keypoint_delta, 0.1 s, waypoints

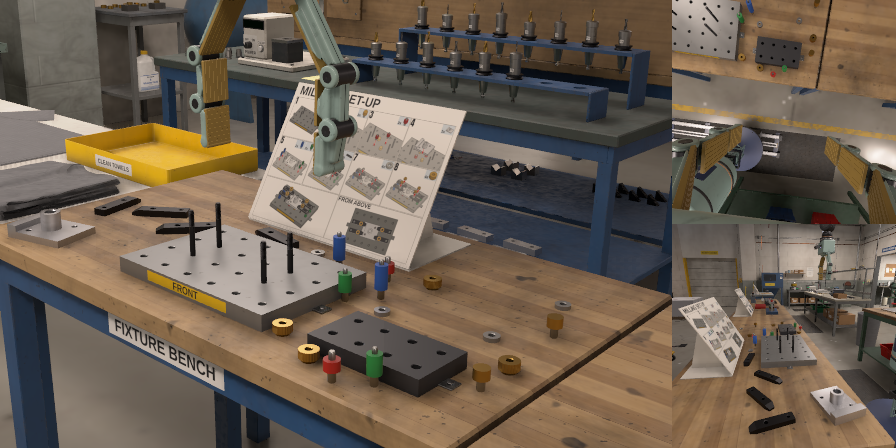R -66 222 898, 0 100 0, 74 0 -67, 152. Camera 1436, 0 32 95, 100 -1 0

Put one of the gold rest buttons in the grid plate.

R540530520551500454449500546
